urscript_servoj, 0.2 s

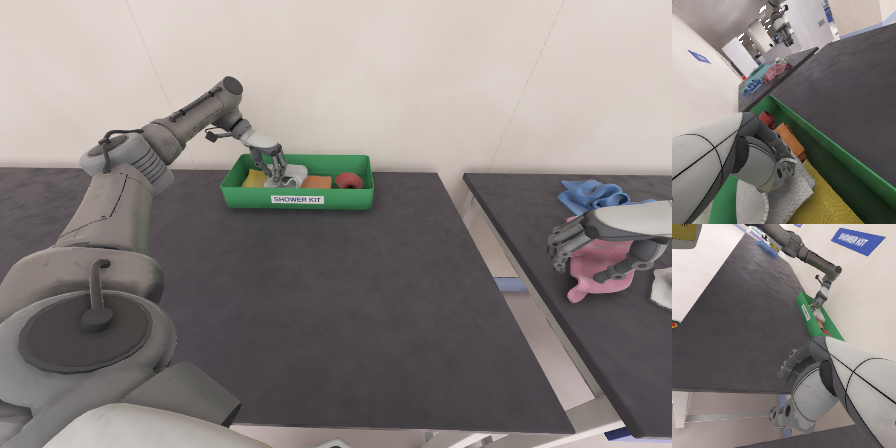R joints 81 75 -68 114 122 -60 -37, 568 -199 147, 1 0 -100, 3 100 0, 40, tips 14 23 134, 25 79 135, 6 79 135, -11 80 131. L joints 57 72 -40 54 122 -90 -78, 648 551 74, 3 -11 -99, -29 95 -12, 0, tips 18 -48 132, 25 -60 135, 5 -59 134, -11 -54 131. Torso joints 587. Base. Head 29 41. Camera 129 41 493, 66 36 -66, 48 -88 0
servoj([1.4208, 1.3145, -1.1830, 1.9949, 2.1354, -1.0401, -0.6415]) # right
rq_move(156) # right
set_thumb([0.014, 0.023, 0.134]) # right
set_index([0.025, 0.079, 0.135]) # right
set_middle([0.006, 0.079, 0.135]) # right
set_ring([-0.011, 0.080, 0.131]) # right
servoj([0.9976, 1.2508, -0.7059, 0.9361, 2.1380, -1.5707, -1.3648]) # left
rq_move(255) # left
set_thumb([0.018, -0.048, 0.132]) # left
set_index([0.025, -0.060, 0.135]) # left
set_middle([0.005, -0.059, 0.134]) # left
set_ring([-0.011, -0.054, 0.131]) # left
set_torso([0.587])
set_base([0.000, 0.000, 0.0000])
set_head([0.4977, 0.7220])

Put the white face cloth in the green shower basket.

rq_move(157) # right
set_thumb([0.014, 0.022, 0.134]) # right
set_index([0.024, 0.080, 0.135]) # right
servoj([0.9930, 1.2428, -0.7060, 0.9465, 2.1363, -1.5635, -1.3619]) # left
set_thumb([0.022, -0.082, 0.112]) # left
set_index([0.021, -0.036, 0.123]) # left
set_middle([0.005, -0.047, 0.128]) # left
set_base([0.000, 0.000, -0.0002])
